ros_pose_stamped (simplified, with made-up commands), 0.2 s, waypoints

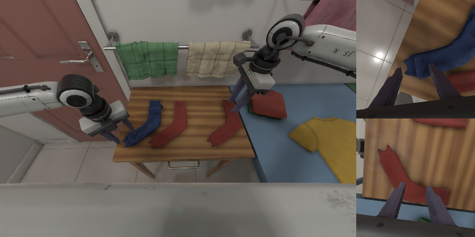R 466 -230 948, 0 8 -100, 100 3 0, 47. L 359 221 871, 4 -6 -100, 57 -82 7, 62. Base. Head 0 56. Camera 141 0 1325, 56 0 -83, 0 -100 0
right_pose: {position: {x: 0.4665, y: -0.2303, z: 0.9482}, orientation: {x: -0.697, y: -0.716, z: -0.031, w: 0.029}}
right_gripper: {position: 0.0469}
left_pose: {position: {x: 0.3591, y: 0.2212, z: 0.8708}, orientation: {x: 0.954, y: 0.298, z: 0.009, w: 0.034}}
left_gripper: {position: 0.0621}
base: {forward: 0.0000, left: 0.0000, turn_left: 0.000}
head: {pan: 0.000, tilt: 0.978}

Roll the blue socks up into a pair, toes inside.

right_pose: {position: {x: 0.4666, y: -0.2304, z: 0.9481}, orientation: {x: -0.697, y: -0.716, z: -0.031, w: 0.029}}
left_pose: {position: {x: 0.3621, y: 0.2162, z: 0.8688}, orientation: {x: 0.954, y: 0.298, z: 0.009, w: 0.033}}
left_gripper: {position: 0.0531}
base: {forward: -0.0002, left: -0.0001, turn_left: 0.000}
head: {pan: -0.001, tilt: 0.975}
